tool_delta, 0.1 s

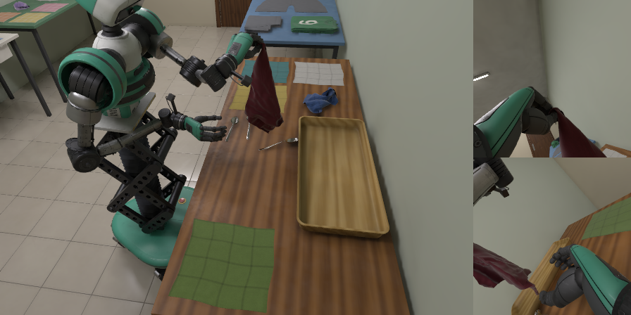R -84 701 995, 96 6 26, 26 0 -97, 60, tips 15 10 125, 21 84 125, 4 84 125, -13 84 122, -27 87 110. L 62 426 1036, 56 38 74, -23 93 -30, 0, tips 18 -51 120, 16 -61 126, 4 -48 123, -13 -49 122, -27 -51 110. Base. Camera 1680, -2 66 75, 100 3 0

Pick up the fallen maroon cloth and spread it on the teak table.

R500489505498501499501t500500500i500500500m500500500r500499500l500499500 L500500500500500500501t501481489i503523491m500503498r500500500l500500500
